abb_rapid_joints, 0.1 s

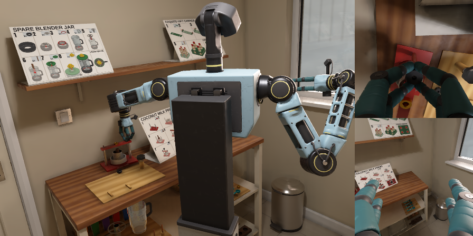R joints -13 22 66 143 -73 88 -112, 341 -315 1341, 76 62 -20, 62 -78 -9, 112, tips 19 -66 131, 19 66 131, -19 66 131, -19 -66 131. L joints -9 76 2 62 -99 77 -137, 335 669 1009, 0 0 -100, -32 -95 0, 0, tips 19 7 129, 19 -6 130, -19 -6 130, -19 8 130. Torso joints 884. Base. Camera -948 -330 1588, 85 43 -29, 43 -90 -8
T_ROB_R: MoveAbsJ [-12.8,21.9,65.8,142.8,-72.9,87.8,-111.6], vmax, fine, tool0;
T_ROB_R: g_MoveTo 111.7;
T_ROB_R: Set_thumb [18.6,-65.9,131.2];
T_ROB_R: Set_index [18.6,65.7,131.2];
T_ROB_R: Set_middle [-18.6,65.7,131.2];
T_ROB_R: Set_ring [-18.6,-65.7,131.2];
T_ROB_L: MoveAbsJ [-9.2,75.9,2.0,62.0,-99.3,76.9,-136.8], vmax, fine, tool0;
T_ROB_L: g_MoveTo 0.0;
T_ROB_L: Set_thumb [19.0,7.0,129.3];
T_ROB_L: Set_index [18.6,-6.4,129.9];
T_ROB_L: Set_middle [-18.6,-5.8,129.9];
T_ROB_L: Set_ring [-18.6,7.9,129.8];
Set_torso [883.9];
Set_base [0.0,0.0,0.0];

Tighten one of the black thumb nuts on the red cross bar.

T_ROB_R: MoveAbsJ [-12.8,21.8,65.8,142.8,-72.8,87.8,-111.6], vmax, fine, tool0;
T_ROB_L: MoveAbsJ [-9.7,76.1,2.4,62.3,-99.1,77.0,-135.1], vmax, fine, tool0;
T_ROB_L: Set_thumb [19.0,9.0,129.3];
T_ROB_L: Set_index [18.6,-5.4,128.9];
T_ROB_L: Set_middle [-18.6,-5.8,128.9];
T_ROB_L: Set_ring [-18.6,6.9,128.8];
Set_base [-0.1,0.0,0.0];
